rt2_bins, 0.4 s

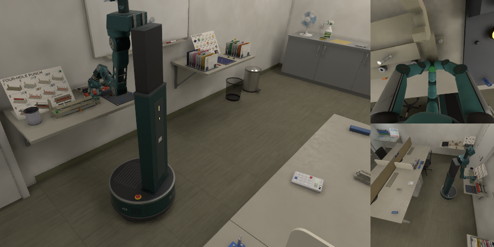R 444 -122 48, 1 0 -100, -88 -47 -1, 12, tips 0 -14 152, 12 7 152, -13 7 151. Base. Camera -908 1329 950, 32 -79 -52, -92 -39 2

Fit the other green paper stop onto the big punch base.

0 128 128 128 128 128 128 247 128 119 133 140 135 135 117 134 135 128 128 128
